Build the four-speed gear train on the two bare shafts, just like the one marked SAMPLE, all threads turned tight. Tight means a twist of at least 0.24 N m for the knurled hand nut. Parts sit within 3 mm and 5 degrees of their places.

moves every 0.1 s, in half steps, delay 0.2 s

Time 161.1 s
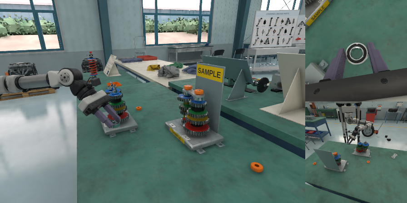C520 R465570389567571479470500405041e335537402

R494416568500462500500
R492418574500462500500
R487428581500462500500
R484442588501462498500
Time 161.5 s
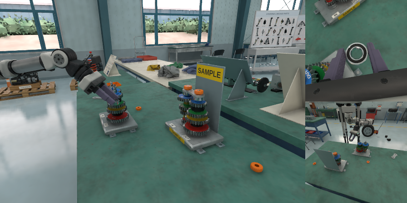C520 R464553402570571498497500400041e333527402

R482458596501462498500
R478474600500462500500
R479490590500466500500
R485504569500476500500
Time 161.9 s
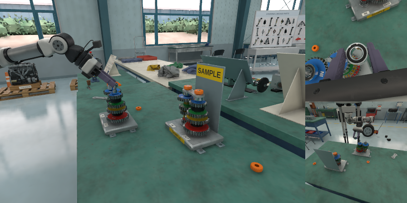C520 R460542421569571517524500403041e331518402

R491508541500486500500
hold
hold
hold
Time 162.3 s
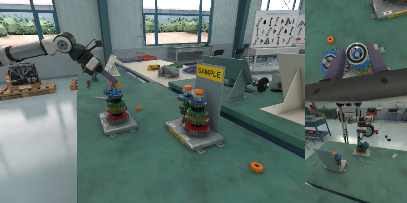C520 R457542433565571527538500408041e331516401

hold
hold
R501502498
hold
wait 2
